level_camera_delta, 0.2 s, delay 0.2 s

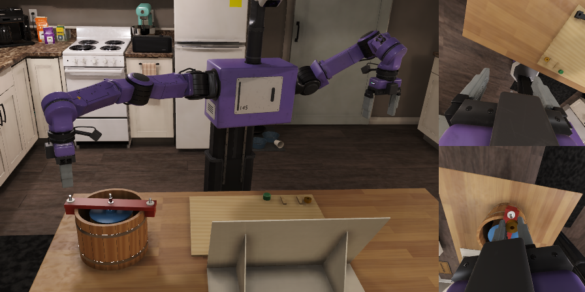R -410 585 1027, -2 100 -3, -41 2 91, 25. L 563 475 1355, 0 100 0, -94 0 -34, 94. Base. Camera 1695, 1 41 91, 100 -3 0

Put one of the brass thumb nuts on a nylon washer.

R502526499500500500495 L500500500 B500500500
